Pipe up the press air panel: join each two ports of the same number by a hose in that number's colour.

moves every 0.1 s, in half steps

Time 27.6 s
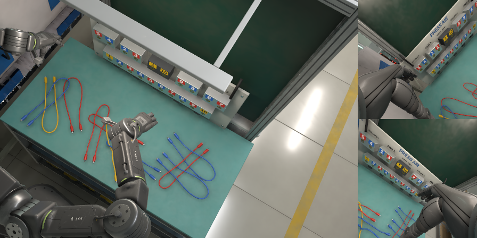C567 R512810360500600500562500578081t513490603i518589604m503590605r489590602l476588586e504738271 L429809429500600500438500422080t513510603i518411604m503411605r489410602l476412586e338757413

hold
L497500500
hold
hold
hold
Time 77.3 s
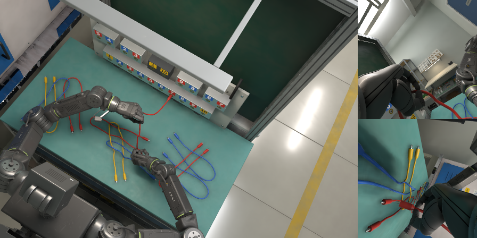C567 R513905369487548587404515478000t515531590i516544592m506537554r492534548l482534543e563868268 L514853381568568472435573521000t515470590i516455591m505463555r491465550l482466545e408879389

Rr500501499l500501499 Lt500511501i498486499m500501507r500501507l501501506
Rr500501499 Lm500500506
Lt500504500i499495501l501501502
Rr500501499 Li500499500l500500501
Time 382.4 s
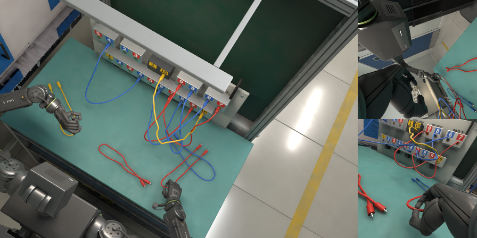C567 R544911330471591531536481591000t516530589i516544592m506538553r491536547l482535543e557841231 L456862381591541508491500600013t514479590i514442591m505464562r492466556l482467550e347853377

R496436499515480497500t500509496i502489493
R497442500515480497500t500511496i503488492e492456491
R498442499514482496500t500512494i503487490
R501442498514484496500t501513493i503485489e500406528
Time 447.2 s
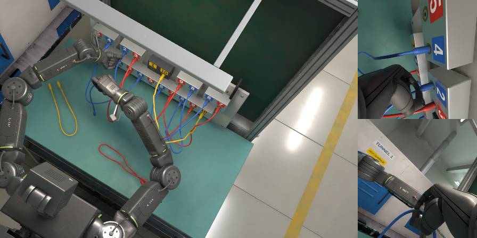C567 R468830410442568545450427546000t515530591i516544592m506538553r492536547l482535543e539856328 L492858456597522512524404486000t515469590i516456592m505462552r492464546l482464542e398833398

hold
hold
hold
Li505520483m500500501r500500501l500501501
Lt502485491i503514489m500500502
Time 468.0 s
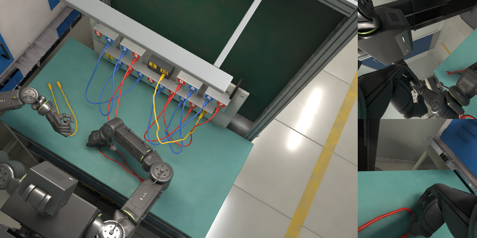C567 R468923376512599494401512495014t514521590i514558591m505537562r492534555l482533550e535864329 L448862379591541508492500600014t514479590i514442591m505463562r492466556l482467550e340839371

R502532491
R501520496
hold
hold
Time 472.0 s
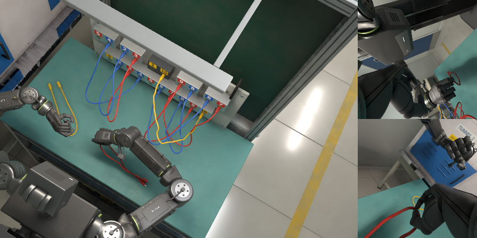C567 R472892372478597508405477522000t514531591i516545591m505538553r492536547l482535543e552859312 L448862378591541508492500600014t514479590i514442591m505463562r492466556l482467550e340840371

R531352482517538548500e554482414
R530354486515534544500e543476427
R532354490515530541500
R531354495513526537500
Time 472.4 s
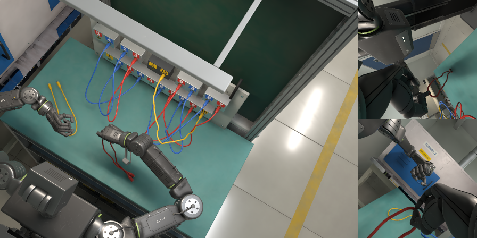C567 R477867370458588524420452537000t514531591i516545591m505538553r492536547l482535543e561855299 L448862378591541508492500600014t514479590i514442591m505463562r492466556l482467550e340840371

R534354497511524533500
R534352500511524530500
R534354500510522529500e514456470
R531360500511522527500
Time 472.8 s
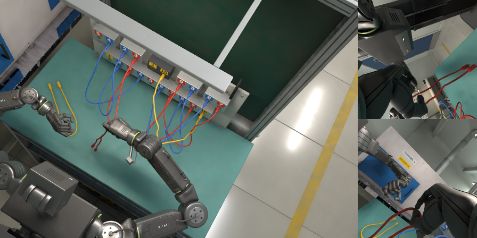C567 R482842371448578536436437543000t514531591i516545591m505538553r492536547l482535543e564849292 L448862379591541508492500600014t514479590i514442591m505463562r492466556l482467550e340840371

R528372500509520526500
R523396501509516521500 L512500489
R518420500506512515500 L534498479
R513448500504508511500 L553498469
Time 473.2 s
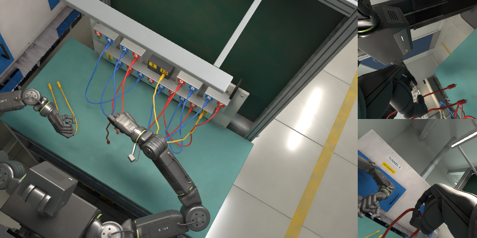C567 R486824371443570544448428546000t514531591i516545591m505538553r492536547l482535543e565843290 L452862377591541508492500600014t514479590i514442591m505463562r492466556l482467550e341838372

R507472498 L561498462
L548498467
L528498479
hold
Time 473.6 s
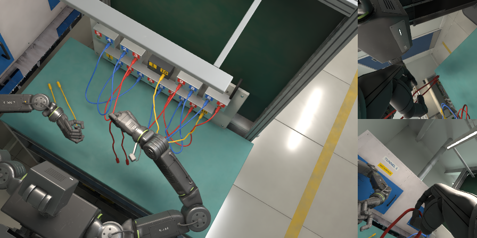C567 R487822371442568545450427546000t514531591i516545591m505538553r492536547l482535543e565842289 L459862372591541508492500600014t514479590i514442591m505463562r492466556l482467550e347836378

L501500496
hold
hold
hold
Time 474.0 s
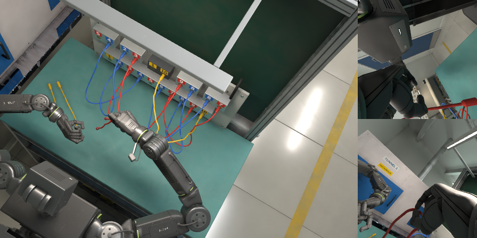C567 R487822371442568545450427546000t514531591i516545591m505538553r492536547l482535543e565842289 L459862372591541508492500600014t514479590i514442591m505463562r492466556l482467550e347836378

hold
hold
hold
hold
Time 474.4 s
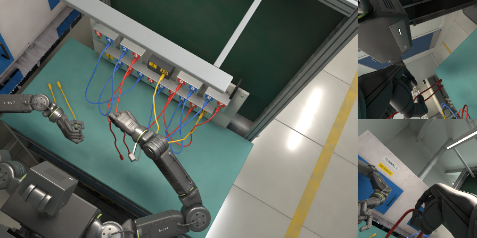C567 R487822371442568545450427546000t514531591i516545591m505538553r492536547l482535543e565842289 L459862372591541508492500600014t514479590i514442591m505463562r492466556l482467550e347836378

hold
hold
hold
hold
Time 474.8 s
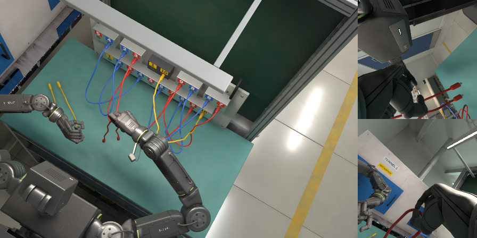C567 R487822371442568545450427546000t514531591i516545591m505538553r492536547l482535543e565842289 L459862372591541508492500600014t514479590i514442591m505463562r492466556l482467550e347836378

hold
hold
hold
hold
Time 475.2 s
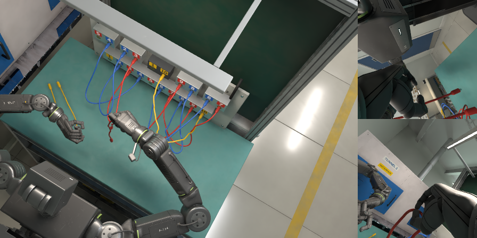C567 R487822371442568545450427546000t514531591i516545591m505538553r492536547l482535543e565842289 L459862372591541508492500600014t514479590i514442591m505463562r492466556l482467550e347836378

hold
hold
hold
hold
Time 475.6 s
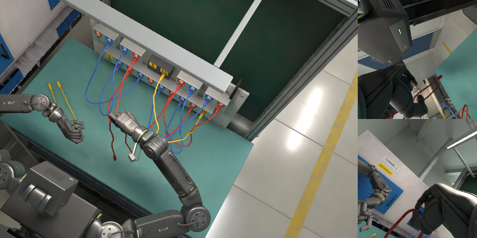C567 R487822371442568545450427546000t514531591i516545591m505538553r492536547l482535543e565842289 L459862372591541508492500600014t514479590i514442591m505463562r492466556l482467550e347836378

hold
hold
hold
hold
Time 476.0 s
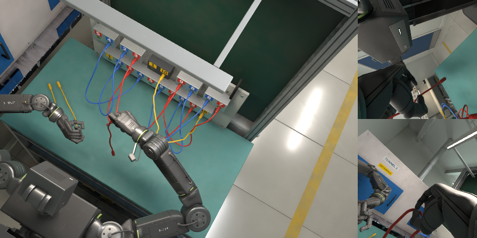C567 R487822371442568545450427546000t514531591i516545591m505538553r492536547l482535543e565842289 L459862372591541508492500600014t514479590i514442591m505463562r492466556l482467550e347836378

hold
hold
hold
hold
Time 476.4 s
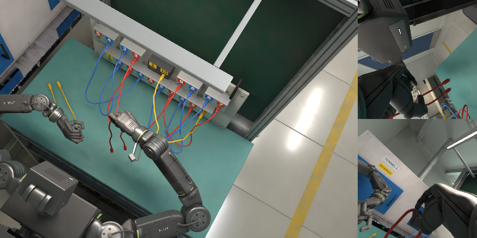C567 R487822371442568545450427546000t514531591i516545591m505538553r492536547l482535543e565842289 L459862372591541508492500600014t514479590i514442591m505463562r492466556l482467550e347836378

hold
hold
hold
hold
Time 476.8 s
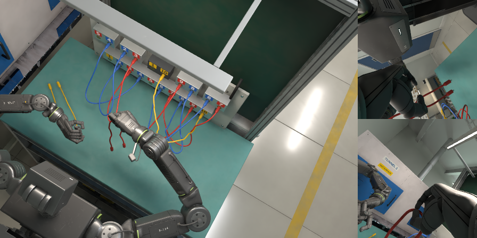C567 R487822371442568545450427546000t514531591i516545591m505538553r492536547l482535543e565842289 L459862372591541508492500600014t514479590i514442591m505463562r492466556l482467550e347836378

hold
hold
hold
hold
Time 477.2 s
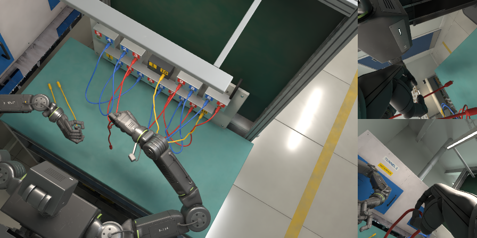C567 R487822371442568545450427546000t514531591i516545591m505538553r492536547l482535543e565842289 L459862372591541508492500600014t514479590i514442591m505463562r492466556l482467550e347836378

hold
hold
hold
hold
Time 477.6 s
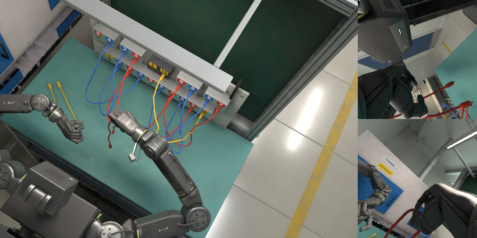C567 R487822371442568545450427546000t514531591i516545591m505538553r492536547l482535543e565842289 L459862372591541508492500600014t514479590i514442591m505463562r492466556l482467550e347836378

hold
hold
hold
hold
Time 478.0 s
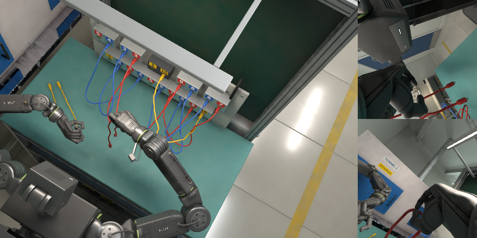C567 R487822371442568545450427546000t514531591i516545591m505538553r492536547l482535543e565842289 L459862372591541508492500600014t514479590i514442591m505463562r492466556l482467550e347836378

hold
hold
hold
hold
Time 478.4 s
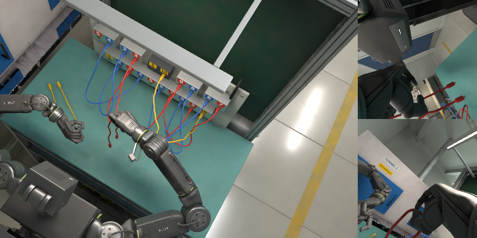C567 R487822371442568545450427546000t514531591i516545591m505538553r492536547l482535543e565842289 L459862372591541508492500600014t514479590i514442591m505463562r492466556l482467550e347836378

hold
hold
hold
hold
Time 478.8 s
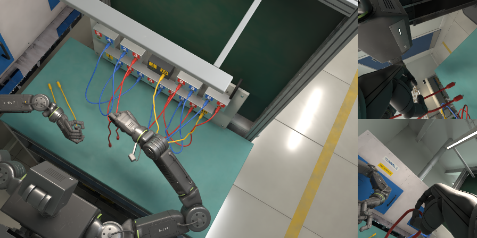C567 R487822371442568545450427546000t514531591i516545591m505538553r492536547l482535543e565842289 L459862372591541508492500600014t514479590i514442591m505463562r492466556l482467550e347836378

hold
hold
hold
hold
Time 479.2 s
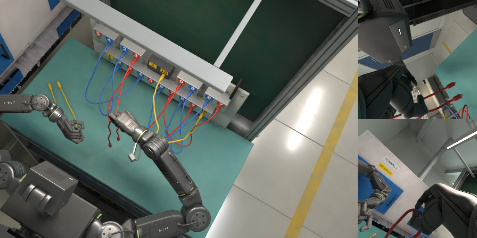C567 R487822371442568545450427546000t514531591i516545591m505538553r492536547l482535543e565842289 L459862372591541508492500600014t514479590i514442591m505463562r492466556l482467550e347836378

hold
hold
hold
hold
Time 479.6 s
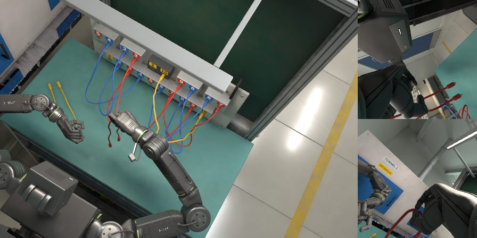C567 R487822371442568545450427546000t514531591i516545591m505538553r492536547l482535543e565842289 L459862372591541508492500600014t514479590i514442591m505463562r492466556l482467550e347836378

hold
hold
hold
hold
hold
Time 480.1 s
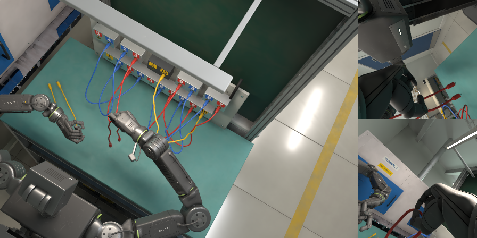C567 R487822371442568545450427546000t514531591i516545591m505538553r492536547l482535543e565842289 L459862372591541508492500600014t514479590i514442591m505463562r492466556l482467550e347836378

L517512501504504498500
L539528504507510498500
L563548509513518498500
L579560512517522499500
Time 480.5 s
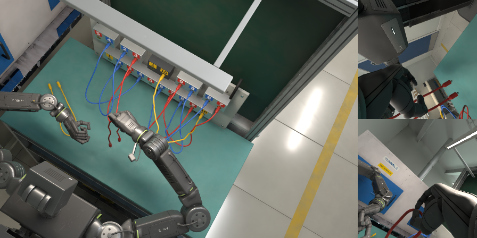C567 R487822371442568545450427546000t514531591i516545591m505538553r492536547l482535543e565842289 L466868373592540503498495600014t514479590i514442591m505463562r492466556l482467550e353835383

L586566512520524498500
L585564511520522498500
L573556509517520499500
L557544506514516499500
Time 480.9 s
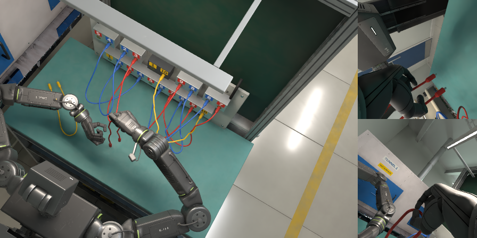C567 R487822372442568545450427546000t514531591i516545591m505538553r492536547l482535543e565842289 L481878375592539495512485598014t514479590i514442591m505463562r492466556l482467550e371837393

L534526503
L516512500
hold
hold
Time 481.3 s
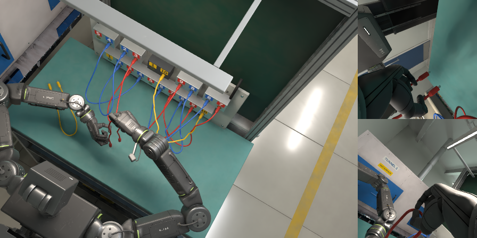C567 R487822371442568545450427546000t514531591i516545591m505538553r492536547l482535543e565842289 L484881375592539493514482597014t514479590i514442591m505463562r492466556l482467550e377839395

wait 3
L498498499
L496498499
hold
hold
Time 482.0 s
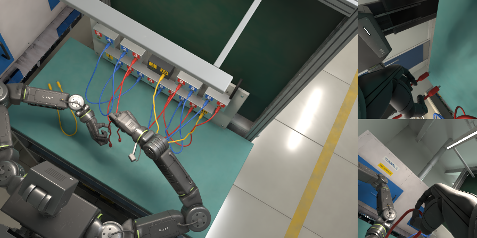C567 R487822371442568545450427546000t514531591i516545591m505538553r492536547l482535543e565842289 L483881376592539494514482597014t514479590i514442591m505463562r492466556l482467550e377838395

hold
hold
L517508496
L533518491498500499500
L546522489
